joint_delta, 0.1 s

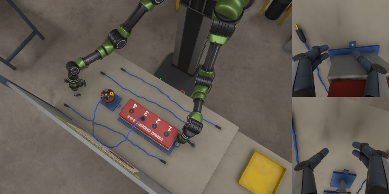R joints 20 51 45 -156 65 -42, 764 -422 886, -3 -2 -100, -95 -32 3, 60, tips 0 -39 145, 12 38 147, -12 38 146. L joints 18 28 85 -161 79 -28, 659 371 885, -3 0 -100, 98 -21 -3, 59, tips 0 39 145, 12 -38 146, -12 -37 146. Torso joints 586. Base. Camera 896 352 2313, -23 -23 -95, -57 82 -6

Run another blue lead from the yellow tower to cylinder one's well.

R500500499500499500501t500499500i500500500m500500500 L500500499500500500501t500500500i500500500m500500500 B508498500
